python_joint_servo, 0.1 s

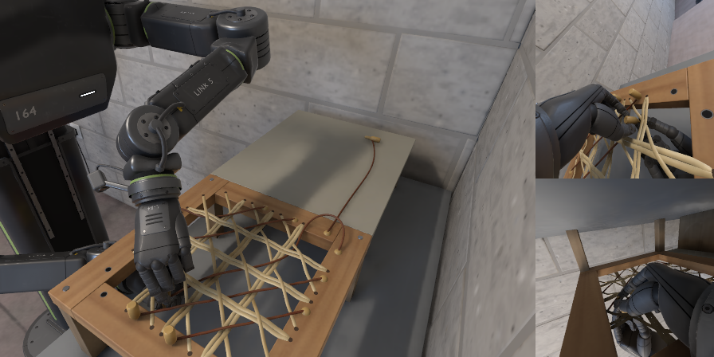R joints -4 17 -37 101 -111 -45 -8, 488 -142 867, 63 -51 59, 73 65 -21, 0, tips 14 31 105, 15 46 106, 6 38 53, -8 36 47, -18 35 43. L joints 91 8 -105 99 45 -51 60, 492 -139 897, 18 -2 -98, -65 75 -13, 5, tips 12 -27 105, 13 -53 105, 6 -37 55, -8 -34 50, -18 -33 46. Torso joints 677. Base. Camera 731 -315 1261, -39 73 -56, 87 49 3
right.servo_j([-0.069, 0.302, -0.653, 1.765, -1.935, -0.792, -0.139])
right.gripper.move(0.000)
right.move_thumb(0.014, 0.031, 0.105)
right.move_index(0.015, 0.046, 0.106)
right.move_middle(0.006, 0.038, 0.053)
right.move_ring(-0.008, 0.036, 0.047)
right.move_little(-0.018, 0.035, 0.043)
left.servo_j([1.593, 0.146, -1.835, 1.724, 0.788, -0.888, 1.053])
left.gripper.move(0.005)
left.move_thumb(0.012, -0.027, 0.105)
left.move_index(0.013, -0.053, 0.105)
left.move_middle(0.006, -0.037, 0.055)
left.move_ring(-0.008, -0.034, 0.050)
left.move_little(-0.018, -0.033, 0.046)
torso.move(0.677)
base.move(0.000, 0.000, 0.000)

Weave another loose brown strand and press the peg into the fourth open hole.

right.move_thumb(0.015, 0.041, 0.102)
right.move_index(0.015, 0.036, 0.102)
left.gripper.move(0.010)
left.move_thumb(0.012, -0.024, 0.105)
left.move_index(0.013, -0.055, 0.105)
left.move_middle(0.006, -0.037, 0.057)
left.move_ring(-0.008, -0.034, 0.052)
